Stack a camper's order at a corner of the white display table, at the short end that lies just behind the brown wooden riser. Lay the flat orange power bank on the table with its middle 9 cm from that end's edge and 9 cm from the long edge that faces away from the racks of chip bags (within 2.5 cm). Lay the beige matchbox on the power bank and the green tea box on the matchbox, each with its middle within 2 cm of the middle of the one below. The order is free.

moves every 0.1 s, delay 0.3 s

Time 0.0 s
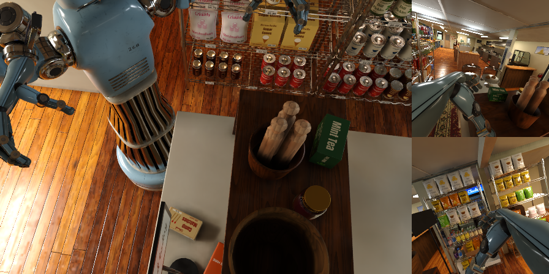C566 R422646321574552457457488411108t516523626i525655627m507655627r489656622l472656603e345647360 L545659407477565428404496527108t516477626i525345627m506345627r489344622l472344603e542692496

R504501501 L502500501
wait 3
R505498502
R505497503
hold
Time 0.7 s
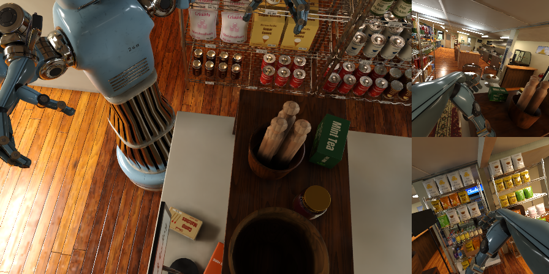C566 R423645321574552457457488411108t516523626i525655627m507655627r489656622l472656603e345647360 L545658406477565428404496527108t516477626i525345627m506345627r489344622l472344603e542692496

R506499500500498501500t500505500i500495500m500495500r500495500l500497502
R510506494501494504500e482544486
R514514487504490507500t500505500i500495500m500495500r500495500l500497502e481552482
R522519484505485509500t500504501i500495500m500495500r500495500l500496501
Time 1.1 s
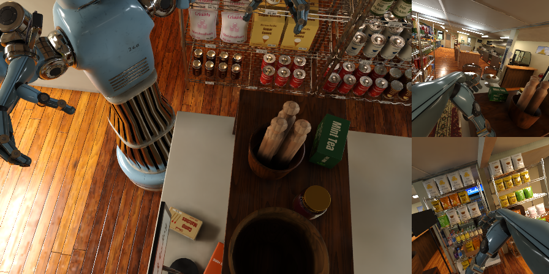C566 R423645321574552457457488410108t516523626i525655627m507655627r489656622l472656603e345647360 L545658406477565428404496527108t516477626i525345627m506345627r489344622l472344603e542692496

R524521482504484509500t500504502 L502499499500501499500
R523523483502483508500t500504502i500498501m500499500
R524526484501483508500t500510501i500493501m500496500
R525530485500483507500t500500501i500499500m500499500
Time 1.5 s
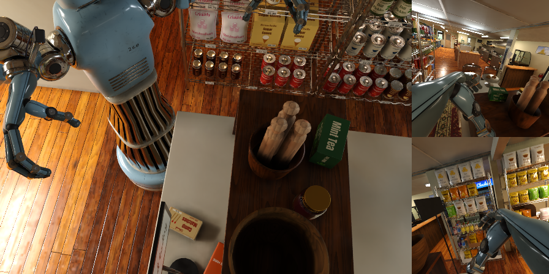C566 R428652316574562473474489404101t516530627i525647627m506648627r489648622l473650606e342651359 L545658406477565428404496527108t516477626i525345627m506345627r489344622l472344603e542692496

R528534487499482507500t500501501i500499500m500499500
R531538490498483507500t500497499i500503499m500501500
R534541492498483507500
R538543494497483507500t500499499
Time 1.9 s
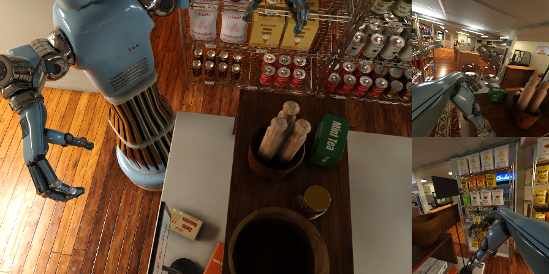C566 R436666310570571494501490400093t516534629i525643628m506645627r489647622l472649606e340662354 L545658406477565428404497527108t516477626i525345627m506345627r489344622l472344603e542692496

R538552495497484509500e503557482
R543538496496485505500t500499500e512570472 Le496463508
R547536495497486503500e514551478 L501500499
R543545493498488506500e510530489
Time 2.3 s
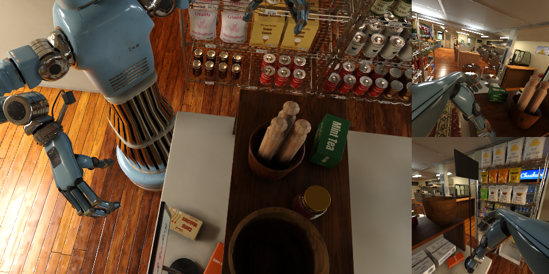C566 R446686306561579508527489404096t516533628i525645627m506645627r489647622l472649606e340667352 L545658406477565428404497527108t516477626i525345627m506345627r489344622l472344603e542692496

R543538495497487505500
R540541493497489506500
R537543490496490507500
R536543488494491507500
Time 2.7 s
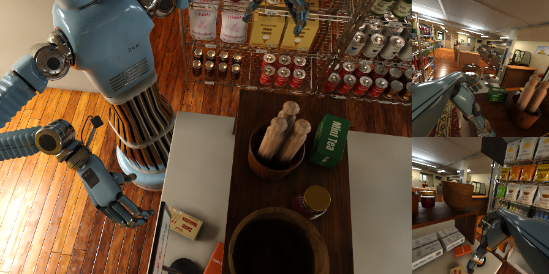C566 R462704304551585516548488413097t516532628i525645627m506646627r489647622l472649606e351687338 L545658406477566428404497527108t516477626i525345627m506345627r489344622l472344603e541691497

R536542486493491507500
R536541484492492507500
R535540482491493507500
R533541479490494508500
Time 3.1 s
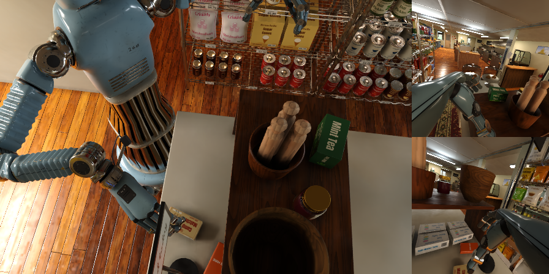C566 R478722301538591517563488423097t516532628i525645627m506646627r489647622l472649606e366701331 L545658406477566428404497527108t516477626i525345627m506345627r489344622l472344603e541691497

R532541476489494509500
R531540474489494509500
R530539473489494509500e520503499
R528540473489495510500e524501499
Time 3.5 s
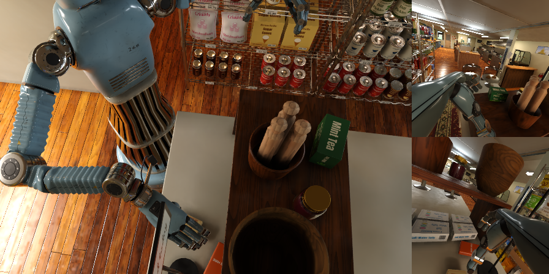C566 R493738292525596508574486434097t516532628i525645627m506646627r489647622l472649606e382710328 L545658406477566428404497527108t516477626i525345627m506345627r489344622l472344603e541691497

R527540473489495511500
R524539476490495511500
R521535479491495511500
R516529483491495510500
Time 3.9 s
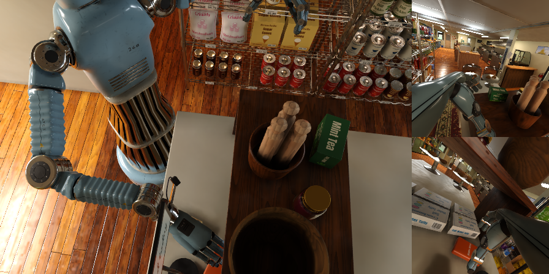C566 R506755281509599494583489445097t516532628i525645627m506646627r489647622l472649606e400712328 L545658406477566428404497527108t516477626i525345627m506345627r489344622l472344603e541691497

R510523488493497507500
R504514494496499504500
hold
R498503499
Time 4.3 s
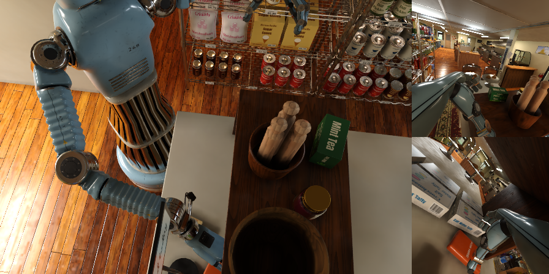C566 R514768272495598481589496454097t516532628i525645627m506646627r489647622l472649606e419711331 L545658406477566428404497527108t516477626i525345627m506345627r489344622l472344603e541691497

hold
hold
hold
R501504502
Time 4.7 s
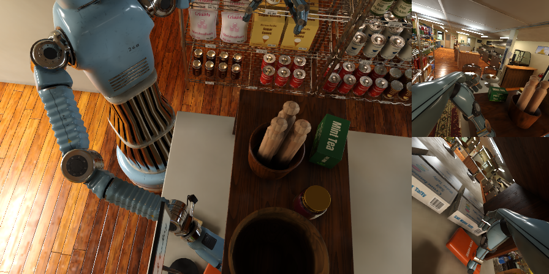C566 R514770271493597478589496455097t516532628i525645627m506646627r489647622l472649606e423712332 L545658406477566428404497528108t516477626i525345627m506345627r489344622l472344603e541691497

R501505503
hold
hold
hold
R498513499t500502499i500499500r500497500l500498500
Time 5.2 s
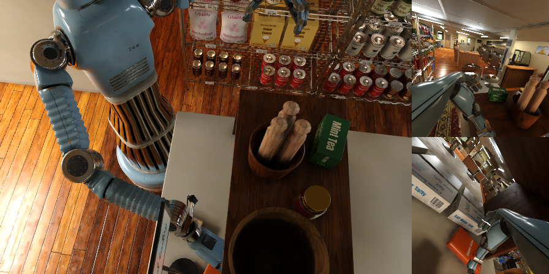C566 R514770271493597478589496454097t516532628i525645627m506646627r489647622l472649606e423712332 L545658406477565428404497527108t516477626i525345627m506345627r489344622l472344603e541691497

R495524496t500504501i500497501m500498500
R495527496t500502499i500498500
R495523497t500502500i500498500
R496518499500500500500t500506500i500495501m500498501
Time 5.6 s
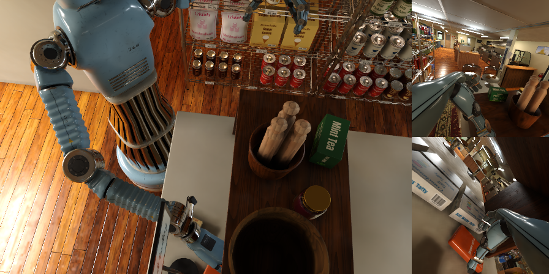C566 R513774270493597479589497454096t516532628i525645627m506646627r489645622l473648606e423713333 L545658406477565428404497527108t516477626i525345627m506345627r489344622l472344603e541691497

R497514499t500501499i500499500m500499500
R499509501t500499499i500502500
Rt500497499
Rt500498499i500503500
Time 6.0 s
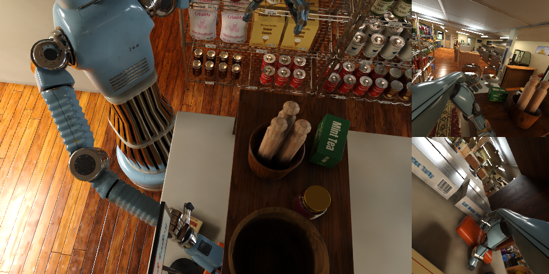C566 R511782267494597479589496455088t516537628i525640628m506643628r489644622l472647606e426717335 L545658406477565428404497527108t516477626i525345627m506345627r489344622l472344603e541691497

Rt500498499
R498505503t500505500i501495500m500494500r500494500l500494500
R499501503t500512501i500488500m500488500r500488500l500488500
R499497503t500512501m500488500r500488500l500488500
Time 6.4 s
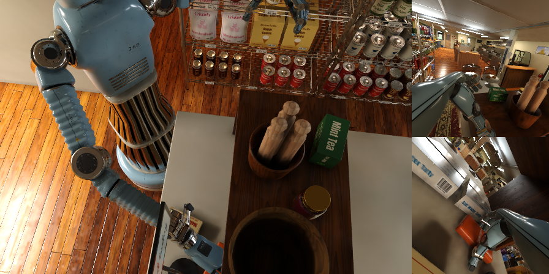C566 R511783267494597478589496455091t516535627i524643627m506643627r489644622l472647606e426717336 L545658406477565428404497527108t516477626i525345627m506345627r489344622l472344603e541691497

R500497504t500512500i500488500m501500500r500488500l500489500
Rt501500500i501500500m500501500r500495500l500496500
Rt500505501i500496501m500497500
R501500504t500512501i499489501m500492500r500497500
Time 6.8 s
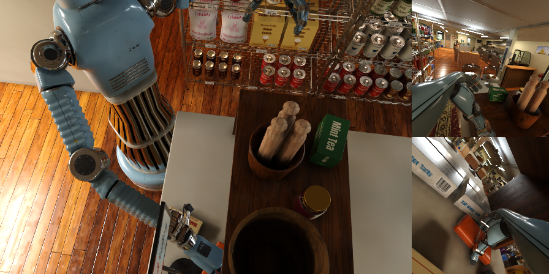C566 R511782267493597479589497454069t516546628i525632627m506632627r489632622l473634606e425716335 L545658406477566428404497528108t516477626i525345627m506345627r489344622l472344603e541691497

Rt500520500i499484500m500491500r500496500
Ri499485500
Rt501519499i499483500m500491500r500496500l500498500
Ri499483499m500491499l500497500
Rr500496501
